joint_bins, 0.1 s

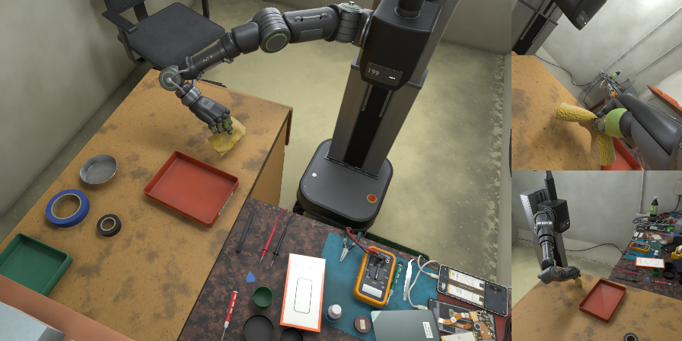R joints 110 37 -25 39 -131 105 37, 455 -374 81, 9 26 -96, -5 96 26, 0, tips 17 55 109, 18 70 113, 6 51 62, -12 47 55, -26 46 51. Torso joints 693. Camera 1042 48 924, -49 -26 -83, -46 89 0

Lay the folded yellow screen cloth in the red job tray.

128 131 130 126 134 126 137 1 128 128 128 128 128 128 128 128 128 128 128 128 128 128 128 128
